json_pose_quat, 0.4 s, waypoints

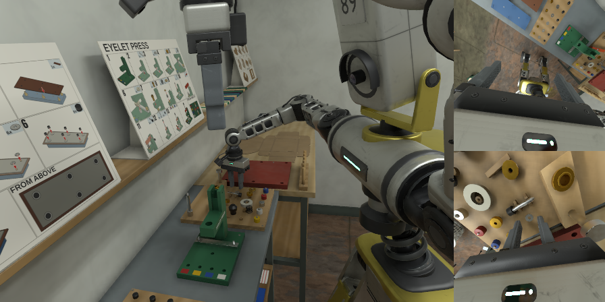R 333 -534 874, 0 0 -100, 81 -59 0, 33. L 376 147 1347, 0 0 -100, 0 -100 0, 110. Base. Camera 369 530 1429, -1 -94 -35, -100 4 -8
{"right": {"position": [0.333, -0.534, 0.874], "rotation": [0.001, -0.891, -0.454, 0.000], "gripper": 0.033}, "left": {"position": [0.376, 0.147, 1.347], "rotation": [0.000, 1.000, 0.000, 0.001], "gripper": 0.110}, "base": [0.000, 0.000, 0.000]}

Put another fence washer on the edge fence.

{"right": {"position": [0.332, -0.534, 0.849]}}
